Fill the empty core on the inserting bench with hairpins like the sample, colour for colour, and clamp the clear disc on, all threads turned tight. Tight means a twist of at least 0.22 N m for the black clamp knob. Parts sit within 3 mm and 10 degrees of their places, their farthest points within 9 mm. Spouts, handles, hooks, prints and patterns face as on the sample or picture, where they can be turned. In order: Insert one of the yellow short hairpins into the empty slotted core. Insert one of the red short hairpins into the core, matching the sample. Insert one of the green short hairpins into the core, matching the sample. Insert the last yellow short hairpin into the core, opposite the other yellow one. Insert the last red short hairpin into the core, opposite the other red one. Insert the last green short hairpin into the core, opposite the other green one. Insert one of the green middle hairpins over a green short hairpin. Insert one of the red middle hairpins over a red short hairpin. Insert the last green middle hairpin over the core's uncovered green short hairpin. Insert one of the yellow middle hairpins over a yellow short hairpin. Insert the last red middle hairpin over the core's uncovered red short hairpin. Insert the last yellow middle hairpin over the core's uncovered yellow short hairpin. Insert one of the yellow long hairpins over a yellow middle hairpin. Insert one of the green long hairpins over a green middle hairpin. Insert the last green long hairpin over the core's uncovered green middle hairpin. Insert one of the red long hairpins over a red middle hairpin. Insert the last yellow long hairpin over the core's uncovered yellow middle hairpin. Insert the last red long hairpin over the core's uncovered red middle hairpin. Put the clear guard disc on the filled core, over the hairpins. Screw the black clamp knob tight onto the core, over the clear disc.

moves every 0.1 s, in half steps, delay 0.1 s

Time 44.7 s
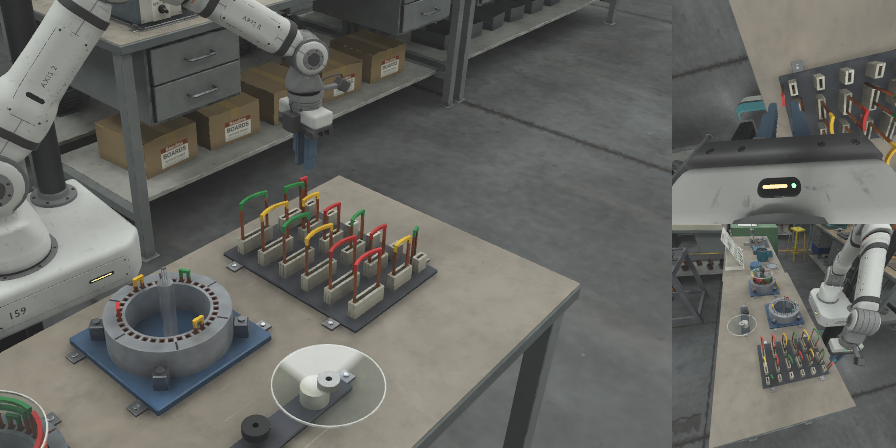C532 R490676580500600501567500425019e416573547

hold
R500508500
R497518500500498500500
R497532500500496500500
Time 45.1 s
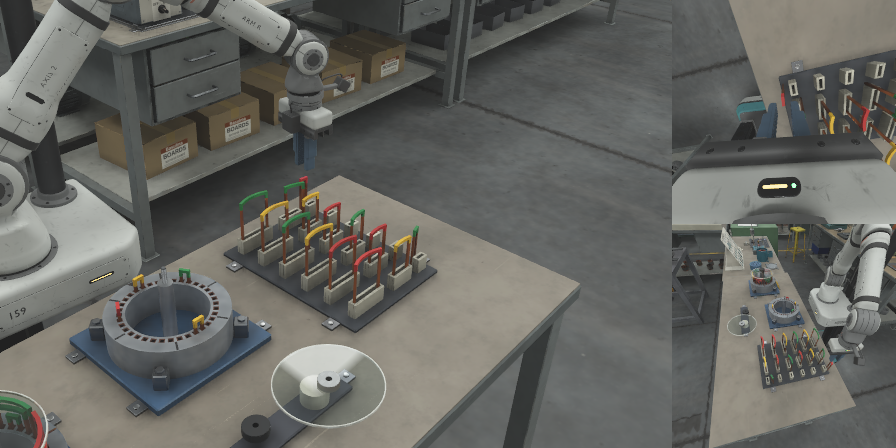C532 R490676580500600501567500425019e416573547

R497540500500494500500
R497536500
R498526501500500500481
R500514500
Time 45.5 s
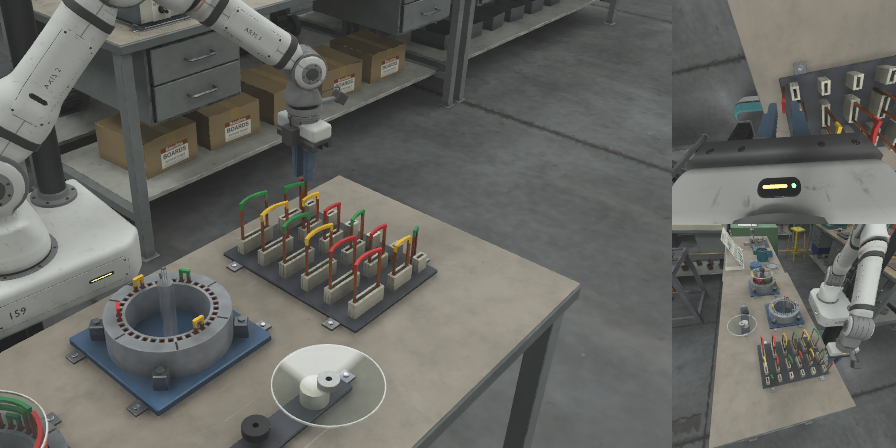C532 R490683580500600501569500427019e418575548

R500506500
hold
hold
R500500500
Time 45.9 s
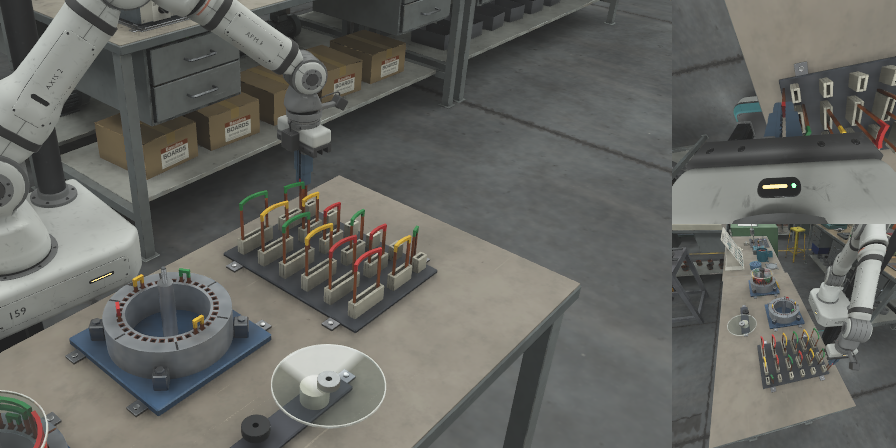C532 R490685580500600501568500427004e419576548

hold
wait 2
R500486500
R500468500
R500436500
